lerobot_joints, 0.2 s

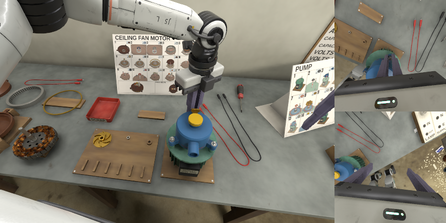R joints 107 62 -81 115 -72 108 -94, 380 -280 308, 0 0 -100, -50 -86 0, 128. L joints 112 8 -119 77 -62 72 104, 502 27 180, 0 0 -100, 71 -71 0, 12. Torso joints 374. Base. Head 15 48. Camera 146 21 561, 65 17 -74, 26 -97 0
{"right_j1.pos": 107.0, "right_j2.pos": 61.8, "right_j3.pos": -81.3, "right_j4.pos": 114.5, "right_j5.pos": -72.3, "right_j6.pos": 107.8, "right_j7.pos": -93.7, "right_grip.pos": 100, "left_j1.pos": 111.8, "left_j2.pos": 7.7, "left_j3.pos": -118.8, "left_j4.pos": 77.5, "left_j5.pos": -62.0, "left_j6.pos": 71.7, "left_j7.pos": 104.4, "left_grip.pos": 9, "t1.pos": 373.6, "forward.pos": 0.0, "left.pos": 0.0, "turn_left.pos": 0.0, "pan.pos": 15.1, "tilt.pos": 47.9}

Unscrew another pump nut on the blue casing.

{"right_j1.pos": 107.0, "right_j2.pos": 61.8, "right_j3.pos": -81.3, "right_j4.pos": 114.5, "right_j5.pos": -72.2, "right_j6.pos": 107.8, "right_j7.pos": -93.7, "right_grip.pos": 100, "left_j1.pos": 111.9, "left_j2.pos": 7.6, "left_j3.pos": -118.8, "left_j4.pos": 77.3, "left_j5.pos": -61.9, "left_j6.pos": 71.7, "left_j7.pos": 104.7, "left_grip.pos": 21, "t1.pos": 373.6, "forward.pos": 0.0, "left.pos": 0.0, "turn_left.pos": 0.0, "pan.pos": 15.3, "tilt.pos": 47.8}
